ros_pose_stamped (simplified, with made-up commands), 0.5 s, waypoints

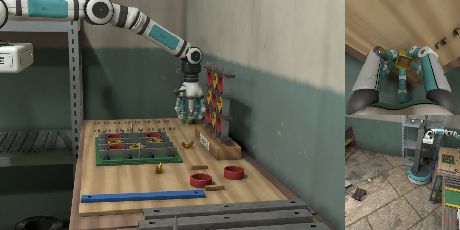R 771 168 36, 0 0 -100, 18 98 0, 37, tips 0 -25 146, 25 -8 146, 17 23 147, -15 21 147, -24 -9 146. Base. Camera 400 -1490 414, 17 96 -21, 98 -17 1
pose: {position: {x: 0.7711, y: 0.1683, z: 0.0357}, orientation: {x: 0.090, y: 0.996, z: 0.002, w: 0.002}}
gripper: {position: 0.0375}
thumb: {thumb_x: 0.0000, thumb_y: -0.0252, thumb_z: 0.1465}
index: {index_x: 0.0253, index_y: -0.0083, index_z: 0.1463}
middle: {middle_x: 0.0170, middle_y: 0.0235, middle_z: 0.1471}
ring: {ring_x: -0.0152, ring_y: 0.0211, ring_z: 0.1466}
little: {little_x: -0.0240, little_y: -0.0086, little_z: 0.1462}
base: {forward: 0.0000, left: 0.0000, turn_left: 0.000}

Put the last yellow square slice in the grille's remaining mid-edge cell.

pose: {position: {x: 0.7341, y: 0.1277, z: 0.0736}, orientation: {x: 0.066, y: 0.998, z: 0.001, w: 0.002}}
gripper: {position: 0.0225}
thumb: {thumb_x: 0.0000, thumb_y: -0.0147, thumb_z: 0.1420}
index: {index_x: 0.0110, index_y: -0.0035, index_z: 0.1396}
middle: {middle_x: 0.0069, middle_y: 0.0094, middle_z: 0.1396}
ring: {ring_x: -0.0063, ring_y: 0.0092, ring_z: 0.1397}
little: {little_x: -0.0113, little_y: -0.0019, little_z: 0.1400}
base: {forward: 0.0000, left: -0.0001, turn_left: 0.000}
